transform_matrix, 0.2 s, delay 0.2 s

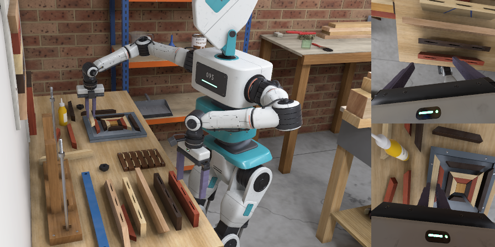R 422 -603 89, -4 -17 -99, -97 26 0, 19. L 400 250 138, 0 0 -100, 0 -100 0, 128. Base. Camera 1167 1235 957, -54 -73 -42, -82 57 6
right matrix: -0.258 -0.965 -0.041 0.422 -0.951 0.261 -0.166 -0.603 0.171 -0.004 -0.985 0.089; gripper: 0.019
left matrix: 1.000 0.001 0.001 0.400 0.001 -1.000 0.000 0.250 0.001 0.000 -1.000 0.138; gripper: 0.128
base: 0.000 0.000 0.000

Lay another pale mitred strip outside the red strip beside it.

right matrix: -0.258 -0.965 -0.040 0.422 -0.951 0.261 -0.165 -0.603 0.170 -0.004 -0.985 0.084; gripper: 0.000
left matrix: 1.000 0.002 0.001 0.400 0.002 -1.000 0.000 0.250 0.001 0.000 -1.000 0.138
